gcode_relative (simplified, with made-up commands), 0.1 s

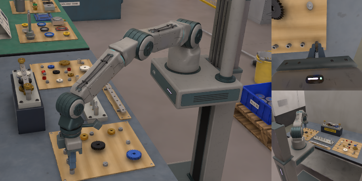R 629 427 41, 0 0 -100, -6 100 0, 9. Base. Camera 768 1485 870, -28 -84 -46, -96 29 5

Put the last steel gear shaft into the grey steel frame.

G91 G1 X0.0 Y0.2 Z9.1 A0.0 B0.0 C0.0 S0.0
